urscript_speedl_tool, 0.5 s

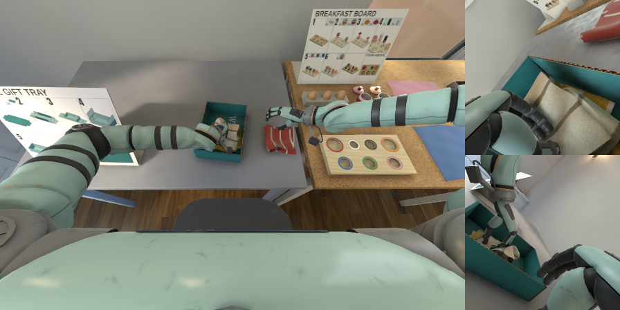R 159 481 363, -36 91 20, -79 -41 46, 47, tips 13 9 105, 18 69 106, 3 69 106. L -38 573 354, 2 100 8, -30 8 -95, 11, tips 12 -28 105, 18 -52 105, 3 -52 105. Base. Head 0 60. Camera 1403, 0 90 43, 100 0 0

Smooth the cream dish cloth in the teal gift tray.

speedl(in_tool([0.000, 0.000, 0.000, 0.00, 0.00, 0.00]), a=5) # right
rq_move(105) # right
set_thumb([0.000, 0.000, 0.000]) # right
set_index([0.000, 0.000, 0.000]) # right
set_middle([0.000, 0.000, 0.000]) # right
speedl(in_tool([0.000, 0.001, 0.011, 0.00, 0.00, 0.00]), a=5) # left
rq_move(219) # left
set_thumb([0.000, 0.000, 0.000]) # left
set_index([0.000, 0.000, 0.000]) # left
set_middle([0.000, 0.000, 0.000]) # left
set_base([0.000, 0.000, 0.000])
set_head([0.00, 0.00])
